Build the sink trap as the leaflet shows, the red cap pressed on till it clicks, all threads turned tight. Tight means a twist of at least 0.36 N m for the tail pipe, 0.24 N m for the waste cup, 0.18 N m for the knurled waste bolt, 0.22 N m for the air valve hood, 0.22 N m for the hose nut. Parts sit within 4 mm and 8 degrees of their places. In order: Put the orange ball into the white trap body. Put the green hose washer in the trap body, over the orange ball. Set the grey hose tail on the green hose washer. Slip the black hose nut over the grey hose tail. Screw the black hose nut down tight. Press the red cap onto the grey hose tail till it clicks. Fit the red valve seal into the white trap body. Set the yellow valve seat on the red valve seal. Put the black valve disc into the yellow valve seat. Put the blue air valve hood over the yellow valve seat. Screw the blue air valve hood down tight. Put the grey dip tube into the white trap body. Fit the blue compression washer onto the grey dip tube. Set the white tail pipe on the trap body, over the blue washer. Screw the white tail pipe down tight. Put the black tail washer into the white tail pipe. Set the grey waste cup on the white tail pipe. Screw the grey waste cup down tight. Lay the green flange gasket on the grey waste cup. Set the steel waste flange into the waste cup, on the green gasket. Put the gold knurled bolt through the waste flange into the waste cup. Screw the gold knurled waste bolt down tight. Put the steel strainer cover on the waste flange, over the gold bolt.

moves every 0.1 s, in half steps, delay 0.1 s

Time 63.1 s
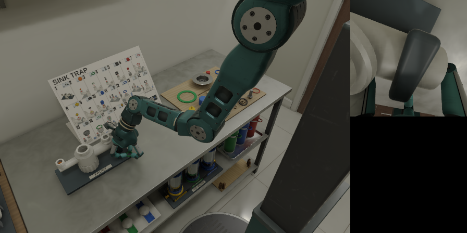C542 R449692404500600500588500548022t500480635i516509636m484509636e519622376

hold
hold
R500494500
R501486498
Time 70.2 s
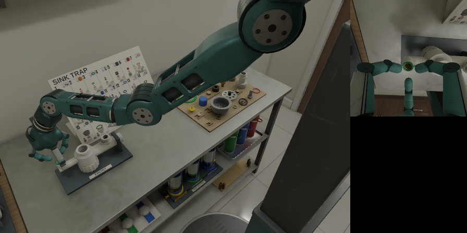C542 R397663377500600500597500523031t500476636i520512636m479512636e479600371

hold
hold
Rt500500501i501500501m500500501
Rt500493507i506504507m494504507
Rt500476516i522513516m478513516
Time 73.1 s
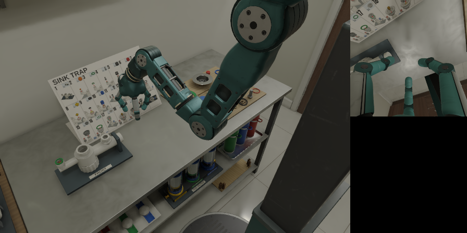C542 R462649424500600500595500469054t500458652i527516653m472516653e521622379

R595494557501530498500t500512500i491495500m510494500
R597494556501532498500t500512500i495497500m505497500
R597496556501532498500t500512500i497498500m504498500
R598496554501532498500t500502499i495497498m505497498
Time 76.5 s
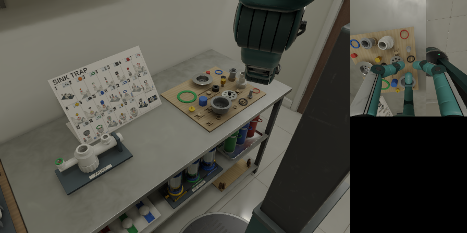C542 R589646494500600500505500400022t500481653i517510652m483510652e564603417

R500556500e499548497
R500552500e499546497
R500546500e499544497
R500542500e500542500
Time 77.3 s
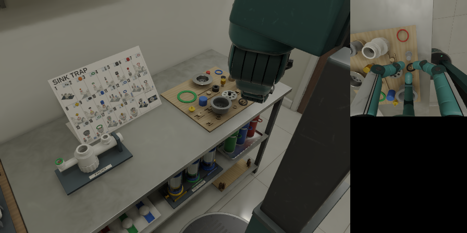C542 R590666494500600500505500400022t500481653i517510652m483510652e564621417

R500540500e500542500
R500532500e500542500
R500520500e499532502
hold
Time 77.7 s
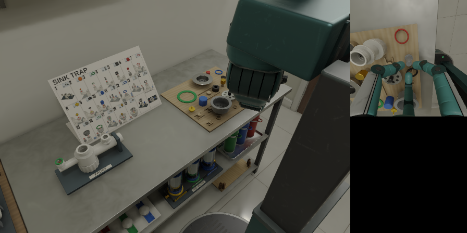C542 R590674494500600500505500400022t500481653i517510652m483510652e564631417

hold
hold
hold
hold
hold
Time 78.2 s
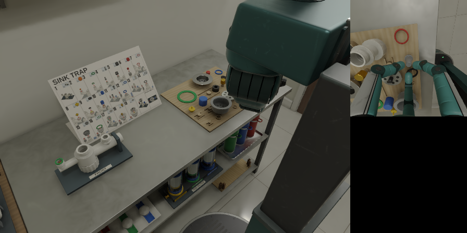C542 R590675494500600500505500400022t500481653i517510652m483510652e565632417

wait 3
R501508498
R501516498
R501522498
R500520500
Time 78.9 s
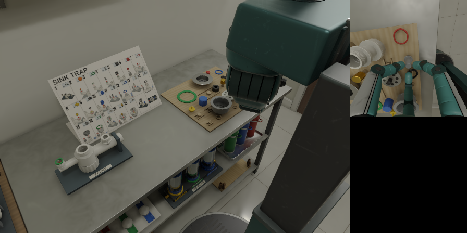C542 R590677493500600500505500400022t500481653i517510652m483510652e564633417

R500518500
R500516500
R500514500
R500508500
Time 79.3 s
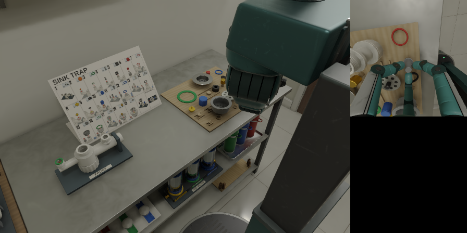C542 R590681493500600500505500400022t500481653i517510652m483510652e564633416

R498504499
hold
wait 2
Rt500505500i496498500m504498500
hold
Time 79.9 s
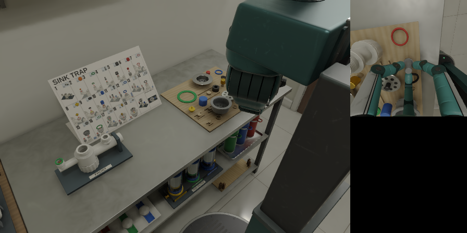C542 R589682493500600500505500400022t500481653i517510652m483510652e564634416

Rt500505500i496498500m504498500
Rt500505500i496497500m504497500
Rt500501500i499500500m501500500
Rt500504498i495497497m505497497
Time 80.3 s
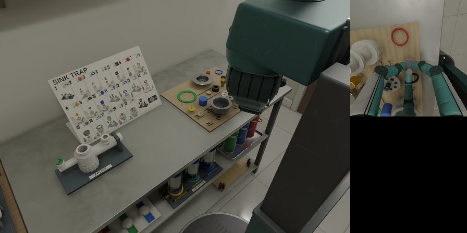C542 R590681493500600500505500400013t500486653i514508653m487508653e564634416

Rt500507496i491495495m509495495
Rt500509495i489493493m511494493
Ri489494494
R500500500m510494494
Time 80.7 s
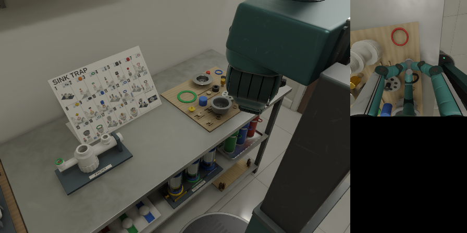C542 R590682493500600500505500400011t500487652i513507652m488507652e564634416

hold
hold
R500490500
R498482499
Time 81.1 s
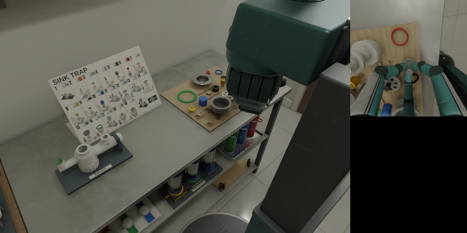C542 R590681493500600500505500400011t500487652i512507652m488507652e564634416

R488480498502498501500
R476482496500494500500
R459480490500492500500
R443478487500490500500
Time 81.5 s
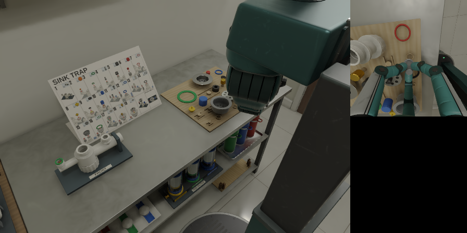C542 R586677493500600500508500400011t500487652i512507652m488507652e563634416

R425474483500486500500
R415470482500484500500
R406466479500482500500
R401466475498480499500
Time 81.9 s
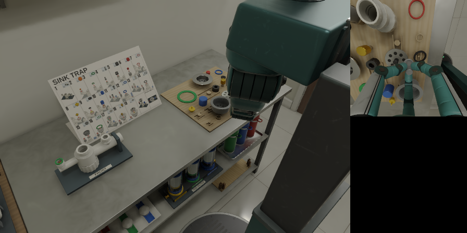C542 R570671489500600501518501402011t500487652i512507652m488507652e556639413

R401468473497478501500
R401468473499478502500
R402470471499478502500
R401470469497476501500
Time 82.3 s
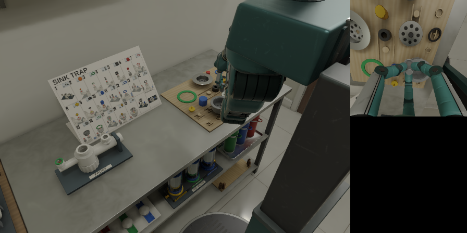C542 R549664483500600501534501406011t500487652i512507652m488507652e548642411

R401470467498476499500
R400472464500476500500
R401474462499476502500
R401476460499474502500
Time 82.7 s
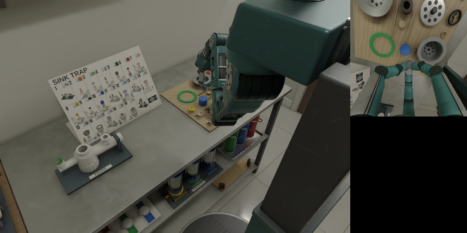C542 R527658476501600501550500413011t500487652i512507652m488507652e539643410

R403478457499474502500
R406482454499474502500
R407484450498472499500
R408484448498472499500
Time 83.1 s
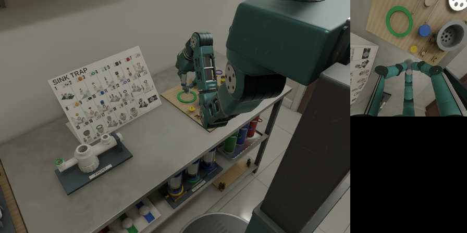C542 R507654466500600501566501425011t500487652i512507652m488507652e530643408

R407486445499472502500
R408488442499472502500
R410492440499472502500
R413492439499472502500
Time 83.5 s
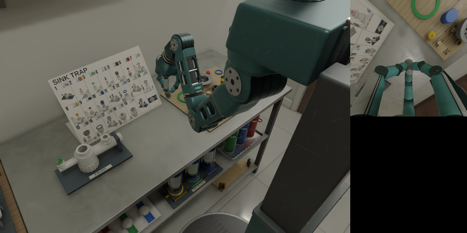C542 R487651454500600501580500440011t500487652i512507652m488507652e520643405

R416494436500470500500
R415496433500470500500
R415498431499472502500
R415500431497472501500
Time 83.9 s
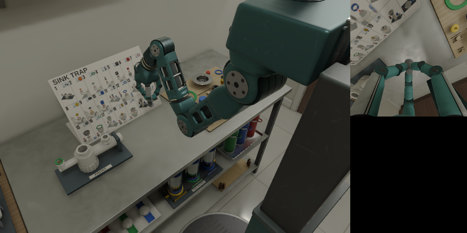C542 R468650440500600501591500459011t500488652i513507652m488507652e511643400

R417500432497472501500
R420500431499472502500
R419500428500472500500
R419500428500472500500
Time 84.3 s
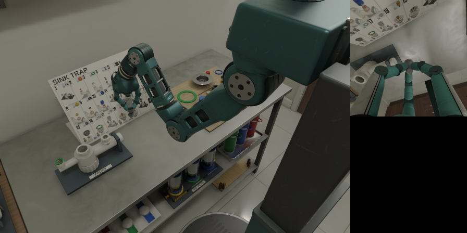C542 R451650425500600500598500479011t500488652i513507652m488507652e502642394

R419500428499474502500
R421500429499476502500
R419500428499476502500t500507497i488494494m511495495
R419502428499476502500
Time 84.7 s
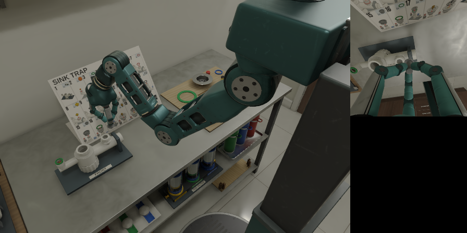C542 R433650410500600500600500498011t500488652i513507652m488507652e493639388

R421500429499478502500i488495494m511495495
R421500429499478502500i488495494m511495495
R421502429499480502500i488495494m511495494
R422504431499482502500i488495494m511495494
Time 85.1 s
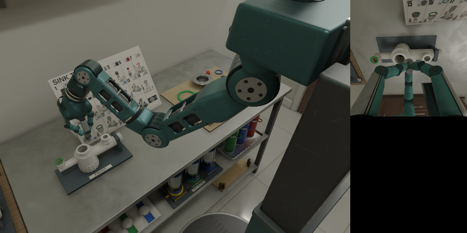C542 R415650394500600500599500515011t500488652i513507652m488507652e484634381

R428504438499484502500i488495494m511495494
R435504442499486502500i488495494m511495495
R446504452500488500500i488495494m511495495
R459506465500492500500i488495494m511495495
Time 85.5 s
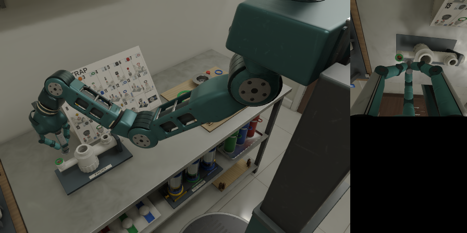C542 R401651381500600500596500526011t500488652i513507652m488507652e475627375

R477512482499496502500i488495494m512495494
R492518493t500506497i488495494m512495494
R500512500i488495494m512495494
R502504501i488495494m512496494
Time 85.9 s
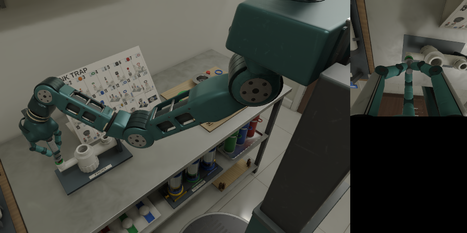C542 R396654377500600500596500529011t500488652i513507652m488507652e472624373

Ri488495494m512496494
Ri488495494m512496494
Ri488495494m512496494
Ri488495494m512496494
Ri488495494m512496494
Ri488495494m512496494
Ri488496494m512496494
Ri488496494m512496494
Ri488496494m512496494
R498502499501500498500i487496494m512496494
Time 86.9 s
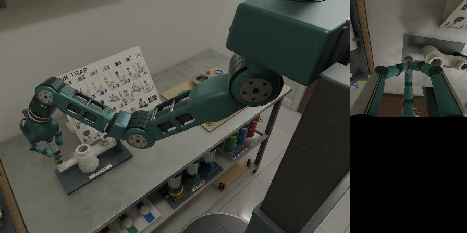C542 R396654377499600500596501529011t500488652i513507652m488507652e473624373

R496504499501500496500i487496494m512496494
R498506499i487496493m512496494
R500506500i487496493m512496494
R500506500i487496493m512496494
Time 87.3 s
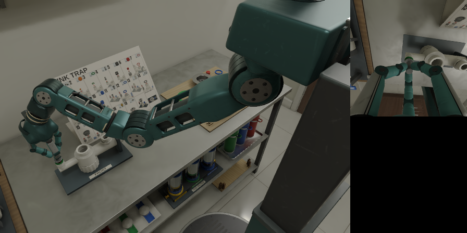C542 R396655377501600500596499529011t500488652i512507652m488507652e472623372

R500506500i488496494m512496494
R500510500i488496494m512496494
R500510500i488496494m512496494
R500508500i488496494m512496494
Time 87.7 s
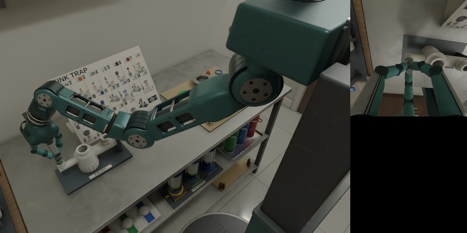C542 R396657377501600500596499529011t500488652i512507652m488507652e472624372

Ri488496494m512496494
R502504501i488496494m512496494
Ri488496494m512496494
R500504500i488496494m512496494
Ri488496494m512496494
R500500500i488496494m512496494
Ri488496494m512496494
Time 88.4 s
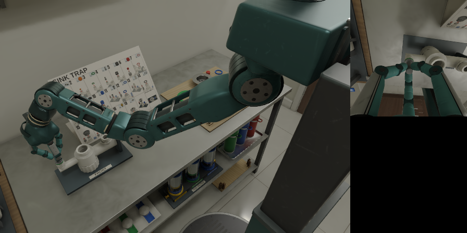C542 R396657377501600500596499529011t500488652i513507652m488507652e473624372

Ri488496494m512496494
Ri488496494m512496494
Rt500505498i489497495m510497495
Rt500502499i495499498m504499498
Rt500499500i501500500m499500500
Rt500499500
Rt500498500i501501500m499501500
Rt500498500i502501500m498501500
Rt500498500
hold
Rt500498500
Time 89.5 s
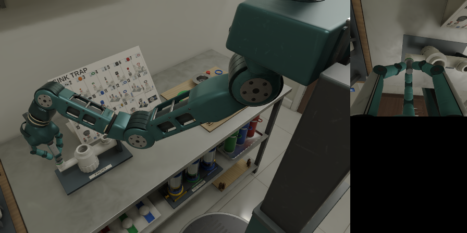C542 R396658377501600500596499529018t500484652i516509652m485509652e473624372

Rt500498500
Rt500498500
hold
Rm499500500
R500498500t500498500i502501500m498501500
R500484500t500492500i506504500m493504500
R503464503t500489500i510506500m490506500
R521458520500504500500
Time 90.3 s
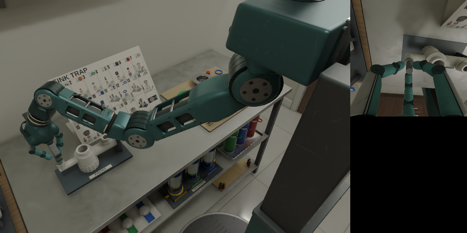C542 R396656377501600500596499529025t500479652i518510652m482510652e472624372

R542464544500510500500i505503500
R561476563500514500500
R572484573500518500500
R579490577501522498500
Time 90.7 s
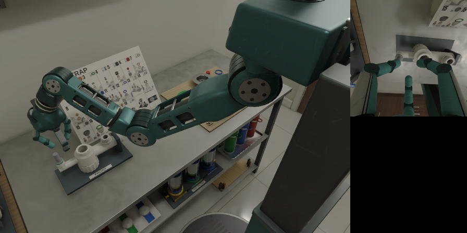C542 R403649385500600500597500523043t500471652i526515652m474515652e475626377

R581494580501524498500
R579498577501524498500
R579502577501524498500
R581504578499526497500
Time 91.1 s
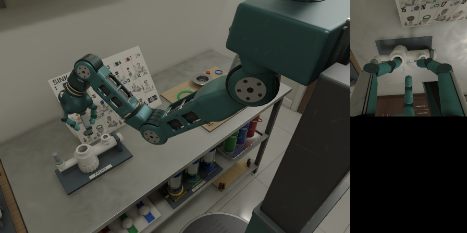C542 R420647402500600500600500506043t500471652i526515652m474515652e484633384

R582504576498528499500
R583504574500528500500
R583508572501528498500
R584510570501530498500
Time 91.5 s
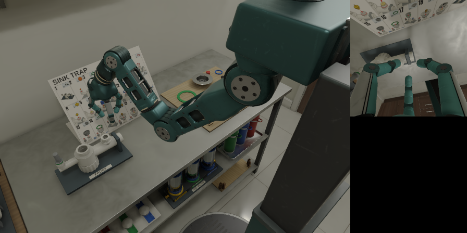C542 R438648418500600499599500486043t500471652i526515652m474515652e494638391

R586510571501530498500
R586512569501530498500
R587512567501532498500
R588516565503532499500
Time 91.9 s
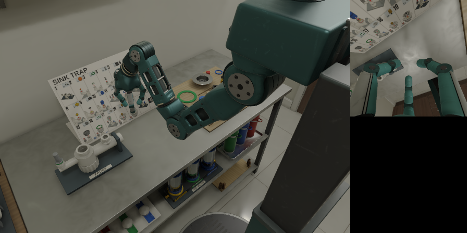C542 R456650433500600499594499465043t500471652i526515652m474515652e504642397

R588518565502532501500
R588520565500532500500
R588520564501532498500
R588524564501532498500
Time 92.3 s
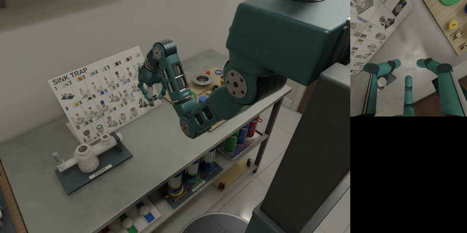C542 R475654447500600499582500443043t500471652i526515652m474515652e515644400

R588526565501532498500
R586526565502532501500
R586526565502530501500
R583528566501528498500
